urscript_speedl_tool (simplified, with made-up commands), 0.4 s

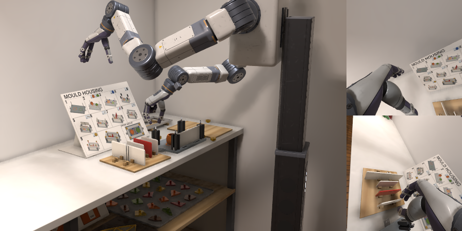R -81 510 1912, -1 100 2, -99 -1 -16, 23, tips 15 28 124, 23 66 126, 7 66 125, -10 40 66, -22 39 59. L -307 239 1855, 0 100 0, 91 0 -40, 96, tips 15 12 123, 21 -106 124, 4 -106 125, -13 -107 122, -28 -104 102. Base. Camera 666, 0 25 97, 100 0 0

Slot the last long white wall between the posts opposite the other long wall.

right: speedl(in_tool([0.102, 0.238, 0.004, -0.01, 0.05, -1.18]), a=5)
right: rq_move(192)
right: set_thumb([0.000, 0.000, 0.000])
right: set_index([0.000, 0.000, 0.000])
right: set_middle([0.000, 0.000, 0.000])
right: set_ring([0.000, 0.000, 0.000])
right: set_little([0.000, 0.000, 0.000])
left: speedl(in_tool([0.000, 0.000, 0.000, 0.00, 0.00, 0.00]), a=5)
left: rq_move(0)
left: set_thumb([0.000, 0.000, 0.000])
left: set_index([0.000, 0.000, 0.000])
left: set_middle([0.000, 0.000, 0.000])
left: set_ring([0.000, 0.000, 0.000])
left: set_little([0.000, 0.000, 0.000])
set_base([0.000, 0.000, 0.000])
